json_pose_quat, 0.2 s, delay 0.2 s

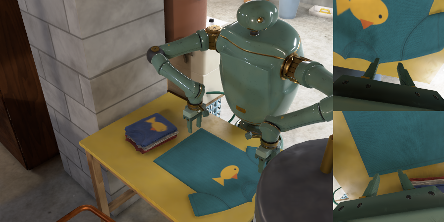R 406 -76 60, 0 -1 -100, 100 6 0, 50. L 378 309 59, -1 0 -100, -100 -7 1, 50. Base. Camera 1352 867 1098, -52 -63 -58, -76 65 -3
{"right": {"position": [0.406, -0.076, 0.060], "rotation": [0.000, 0.684, 0.729, -0.003], "gripper": 0.050}, "left": {"position": [0.378, 0.309, 0.059], "rotation": [0.002, 0.732, -0.682, -0.003], "gripper": 0.050}, "base": [0.000, 0.000, 0.000]}

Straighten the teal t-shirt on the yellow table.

{"right": {"position": [0.405, -0.076, 0.038], "rotation": [0.001, 0.684, 0.730, -0.001]}, "left": {"position": [0.379, 0.307, 0.037], "rotation": [0.004, 0.730, -0.683, -0.002]}}
